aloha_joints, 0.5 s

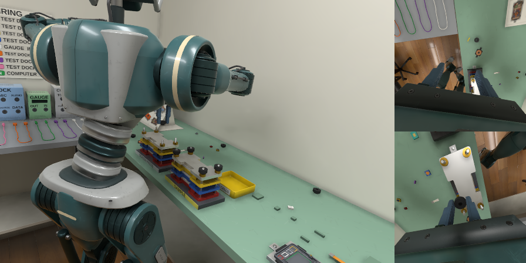R joints 85 10 -88 103 -94 92 -142, 364 35 990, -1 0 -100, -81 59 1, 27. L joints 124 66 -109 112 107 -96 -96, 400 308 1128, 1 1 -100, 64 -77 0, 72. Torso joints 444. Base. Camera -527 -470 1269, 89 35 -29, 39 -91 11
[2.172, 1.143, -1.905, 1.950, 1.865, -1.683, -1.670, 0.66, 1.480, 0.182, -1.545, 1.793, -1.649, 1.599, -2.470, 0.25, 0.444, 0.000, 0.000, 0.000]

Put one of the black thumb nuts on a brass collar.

[2.172, 1.142, -1.905, 1.950, 1.866, -1.683, -1.669, 0.66, 1.465, -0.091, -1.575, 1.535, -1.679, 1.567, -2.563, 0.00, 0.444, 0.000, 0.000, 0.000]
